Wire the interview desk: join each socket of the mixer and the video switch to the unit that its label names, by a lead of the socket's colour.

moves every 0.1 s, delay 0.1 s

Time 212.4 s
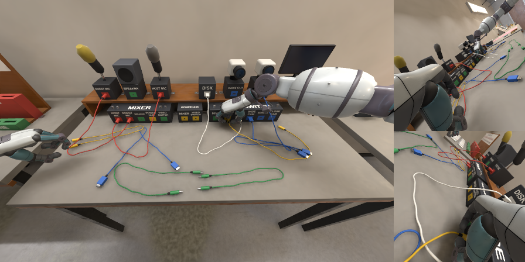C545 R543613379503599515402500519010t524537633i526579636m508554592e644539290 L373604324539587531433550446009t524463633i526421636m508446593e330539190 E500545

R500474483m500500501e509485489
R501472472m500500499
R503475461499499500500
R507476455499498500500
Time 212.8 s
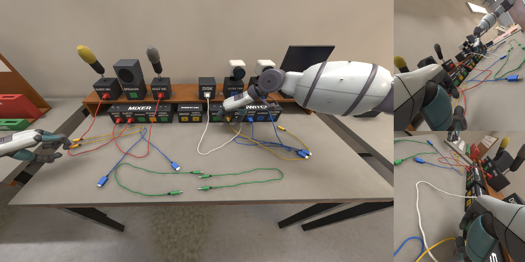C545 R543606373503599515402500519008t524538633i526579636m508554594e647535287 L373605325539587531433550446009t524463633i526421636m508446593e330539190 E500545

R519478460499494500500t500497500i500502500e522493469
R535478476499490500500e522496467
R548480494499486500500e517500473 Le501501498
R553481509499484501500t500499500e510500483
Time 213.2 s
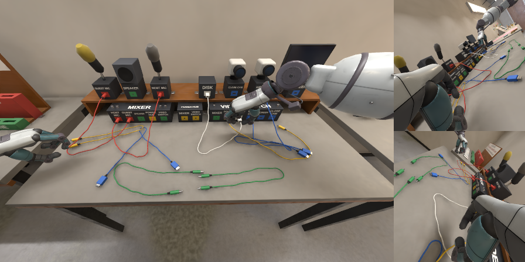C545 R550595358502599515401501512011t524536633i526580636m509554593e656531274 L373604324539587531433550445009t524463633i526421636m508446593e331539190 E500545

R555490514498483500500
R555490518499483500500
R555497517499483499500
R556503517499483499500e497503506
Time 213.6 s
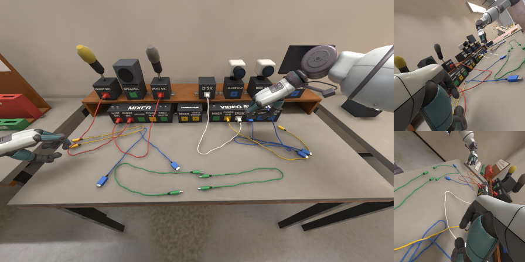C545 R571590362498599515401500490012t524535633i526581636m509554593e659533269 L373604324539587531433550446009t524463633i526421636m508446593e330539190 E500545

R556509517499484499500e495501509
R555515517500484499500e494505511
R552519517500484499500e492506513
R552525516499484499500e489508518
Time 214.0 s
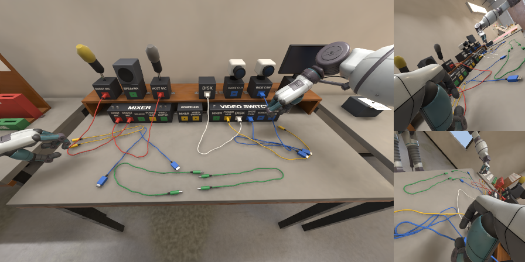C545 R593592368495599514405499468012t524535633i526581636m509554593e658534271 L373603324539587531433550446009t524463633i526421636m508446593e330539189 E500545

R550525515499485499500e488507519
R547527514500486499500e488509518
R537529511500489499500e489509515
R522529507500493498500
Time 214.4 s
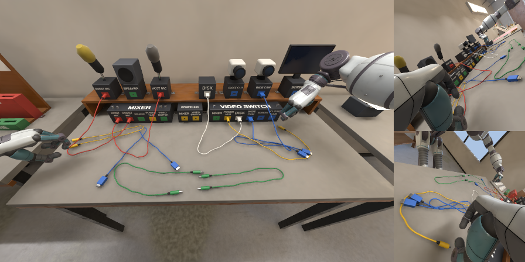C545 R612601374492599512414499449012t524535633i526581636m509554593e654538277 L373604324539587531433550446009t524463633i526421636m508446593e330539189 E500545

R509523503
R502513501
hold
hold
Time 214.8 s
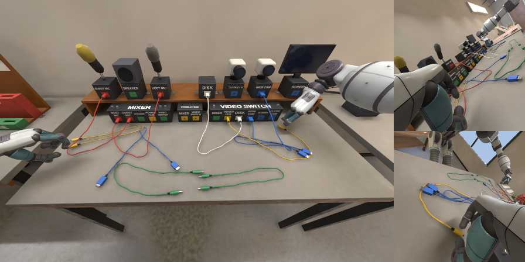C545 R618610375492599511418500443012t524535633i526581636m509554593e651541281 L373603324539587531433550446009t524463633i526421636m508446593e330539189 E500545

hold
R497505493500501500500
R493511486
R492515484
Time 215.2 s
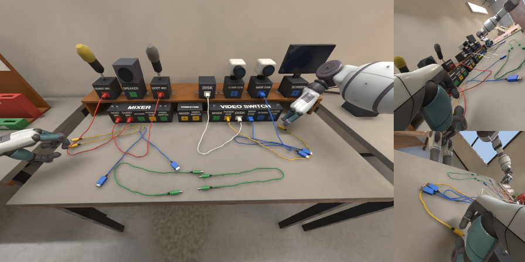C545 R618610375493599511417500444012t524535633i526581636m509554593e652541280 L373603324539587531433550446009t524463633i526421636m508446593e330539189 E500545

R494516488500501501500
R497516494
R499515498
R499509500
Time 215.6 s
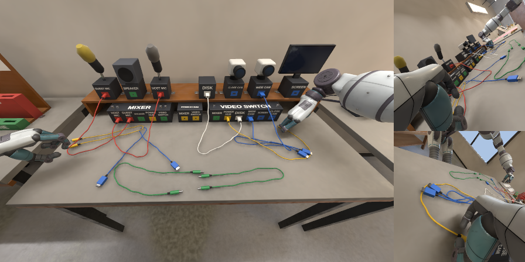C545 R615617370492599512416500445012t524535633i526581636m509554593e655543276 L373603324539587531433550446009t524463633i526421636m508446593e330539189 E500545

hold
hold
Rt500504500i500497500
Rt500505500i500496500
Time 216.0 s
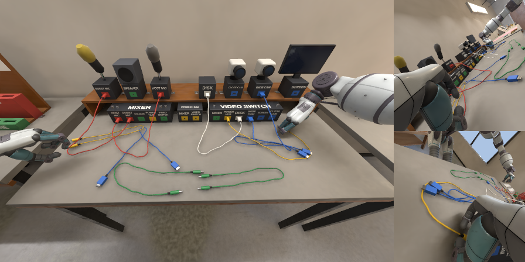C545 R615619370492599511416500445012t524535633i526580635m509554593e654544276 L373603324539587531433550446009t524463633i526421636m508446593e330539189 E500545

hold
Ri500496501
Rt500502500i500496501
Ri500496501
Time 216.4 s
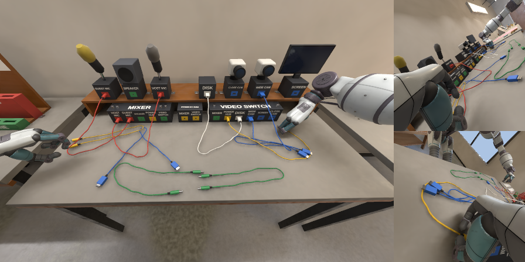C545 R615619370492599511416500445004t524540633i527576635m509554593e654544276 L373603324539587531433550446009t524463633i526421636m508446593e330539189 E500545

Rt500503500i500495500
Rt500503500i500495500
Rt500504500i500495500
Rt500504500i500496501
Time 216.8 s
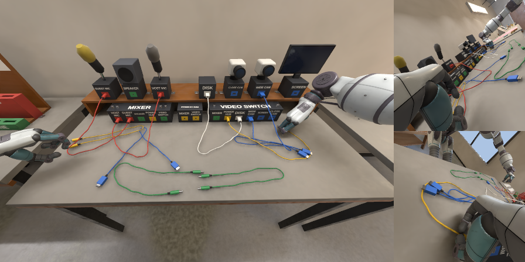C545 R615619370492599511416500445000t524543633i527570635m509554593e654544276 L373603324539587531433550446009t524463633i526421636m508446593e330539189 E500545

Rt500504500i500496501
Rt501500500
Rt501503499i501497499m500500499
Rt501504498i501497498m500500497
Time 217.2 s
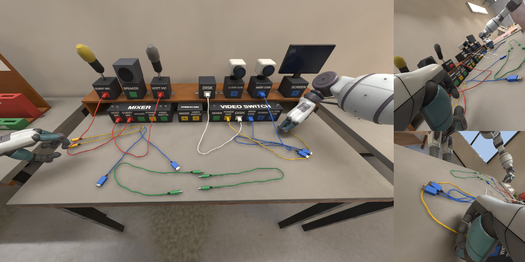C545 R615618370492599511416500445000t524545634i528567636m509554593e655544276 L373603324539587531433550446009t524463633i526421636m508446593e331539189 E500545

Rm500500496
Rt500504498i500497499m500500496
Rt500504498m500500496
R501500500t500505498i500496498m500500496
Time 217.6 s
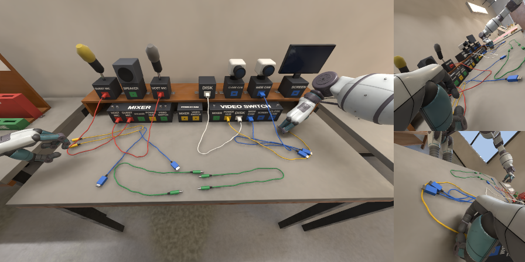C545 R615619370492599511416500445000t524546633i528567635m509554589e654544276 L373603324539587531433550446009t524463633i526421636m508446593e330539189 E500545

R501493500i501495498m500500496e500493501
R501484500t501506497m500500497
R503471496t501503499i501497499m500501497
R508467488500501500500
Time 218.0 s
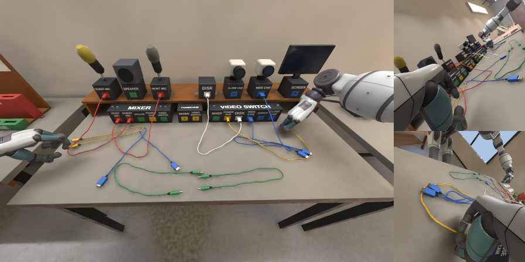C545 R615615370492599512416500445000t524546633i528566635m509554584e655543276 L373604324539587531433550446009t524463633i526421636m508446593e330539189 E500545

R519471475500503500500
R528482463499505499500t500504498m500500499
R533490455499506499500e525493450
R530491453499506500500i500496498e523493447
